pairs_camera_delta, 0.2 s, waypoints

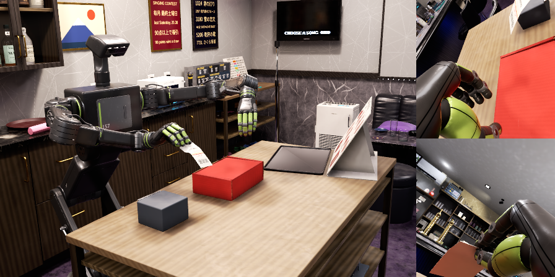R -74 15 1516, 77 47 -43, 28 -86 -44, 0, tips 15 39 124, 21 50 125, 4 53 125, -12 47 121, -27 49 109. L 137 -25 1692, 1 100 8, 15 -8 99, 36, tips 15 -21 124, 21 -72 125, 4 -72 125, -13 -73 122, -27 -75 109. Base. Camera 592, -3 -97 -25

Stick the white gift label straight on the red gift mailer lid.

R: position x=+37 y=-10 z=+35 rotation rx=+0.0 ry=-0.9 rz=-0.4 thumb thumb_x=+0 thumb_y=+4 thumb_z=-1 index index_x=+0 index_y=-3 index_z=-1 middle middle_x=+0 middle_y=+0 middle_z=-1 ring ring_x=-1 ring_y=+0 ring_z=+0 little little_x=+0 little_y=+0 little_z=+0 | L: position x=+0 y=+0 z=+0 grip=+1 thumb thumb_x=+0 thumb_y=+0 thumb_z=+0 index index_x=+0 index_y=+1 index_z=+0 middle middle_x=+0 middle_y=+0 middle_z=+0 little little_x=+0 little_y=+0 little_z=+0 | base forward=+0 left=+0 turn_left=+0.0
